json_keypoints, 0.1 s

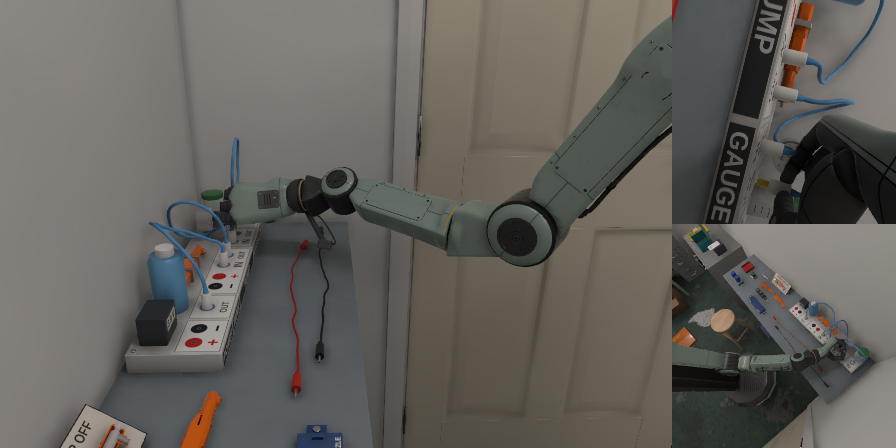R 862 11 69, 87 -32 -37, 39 90 16, 1, tips 21 40 129, 24 67 132, 8 54 75, -14 52 67. Base. Camera 106 768 467, 51 -77 -37, -84 -55 0
{"arm": {"points": [757.0, 49.2, 113.5, 857.7, 1.7, 67.4, 866.1, 21.0, 70.8], "thumb": [20.9, 40.1, 129.4], "index": [24.3, 67.3, 131.7], "middle": [8.2, 53.9, 75.2], "ring": [-13.5, 51.8, 67.4]}, "base": [0.0, 0.0, 0.000]}

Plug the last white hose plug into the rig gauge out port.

{"arm": {"points": [753.4, 40.8, 117.2, 856.1, 0.8, 68.8, 862.7, 19.4, 71.7], "thumb": [23.7, 53.5, 123.4], "index": [27.4, 54.4, 124.6], "middle": [8.1, 53.8, 75.2], "ring": [-13.5, 51.7, 67.5]}}
